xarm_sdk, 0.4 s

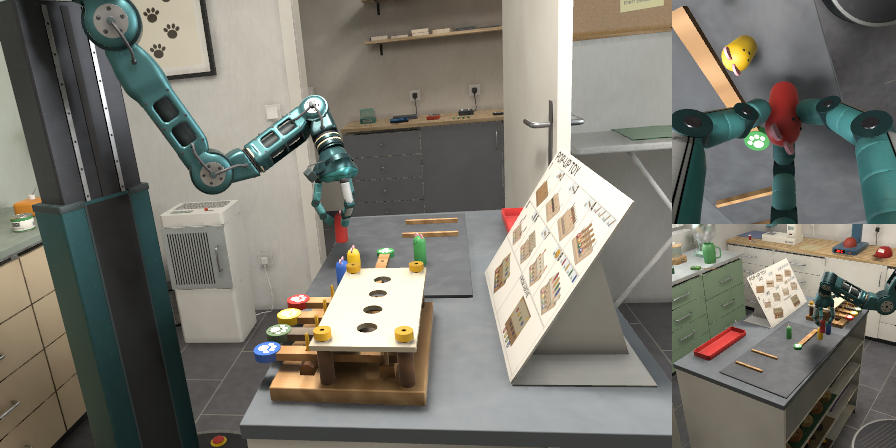R 388 262 132, 1 0 -100, -86 51 0, 23, tips 0 -21 152, 17 10 152, -17 10 152. Base. Camera 1058 -725 466, -55 79 -28, 83 54 -10
arm.set_servo_cartesian([388.1, 261.5, 132.2, -179.8, 0.4, -120.6])
arm.set_gripper_position(133)
arm.move_thumb(0.0, -20.6, 152.5)
arm.move_index(17.2, 9.9, 152.2)
arm.move_middle(-16.6, 9.6, 152.0)
base.move(0.0, 0.0, 0.0)

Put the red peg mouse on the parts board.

arm.set_servo_cartesian([382.3, 280.4, 65.9, -180.0, 0.8, -120.0])
arm.set_gripper_position(45)
arm.move_thumb(0.0, -11.1, 148.5)
arm.move_index(5.7, 1.9, 146.8)
arm.move_middle(-6.1, 2.6, 147.0)
